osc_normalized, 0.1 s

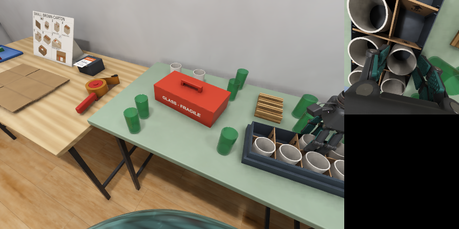R 543 -328 77, 0 0 -100, 99 -14 0, 62. Base. Camera 129 21 497, 69 19 -70, 26 -96 0

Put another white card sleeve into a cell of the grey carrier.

[-0.001, 0.001, 0.049, 0.000, 0.000, 0.000, -0.11, 0.000, 0.000, 0.000]
